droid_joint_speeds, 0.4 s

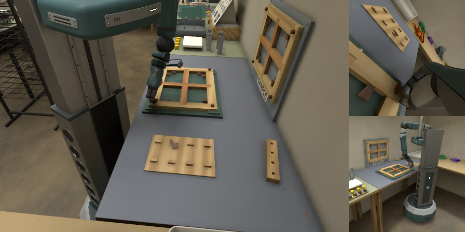R joints -94 78 111 29 160, 48 200 852, -20 -7 -98, 34 -94 0, 3, tips 15 34 124, 16 60 125, 6 44 73. Torso joints 900. Base. Camera 572 -390 1366, -45 65 -62, 82 57 1

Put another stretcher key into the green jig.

[0.06, -0.08, -0.03, 0.15, -0.15, 0.99, 0.000, 0.000, 0.000, 0.000, 0.000, 0.000, 0.000, 0.000, 0.000, 0.000, 0.000, 0.000, 0.000]
